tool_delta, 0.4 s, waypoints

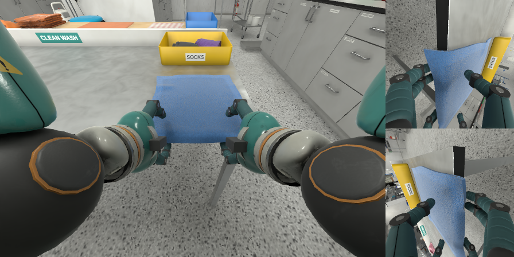R 85 231 205, -10 62 78, 0 78 -62, 57, tips 0 -37 146, 12 37 147, -12 36 147. L -71 234 204, 10 65 76, -1 -76 65, 56, tips 0 37 145, 12 -37 147, -12 -36 147. Base. Head 0 48. Camera 1036, 0 74 67, 100 0 0

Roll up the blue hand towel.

R500498494499500500486t500508500i500492500m500492500 L499502493501500500486t500492500i500508500m500508500 B500500500 E500500
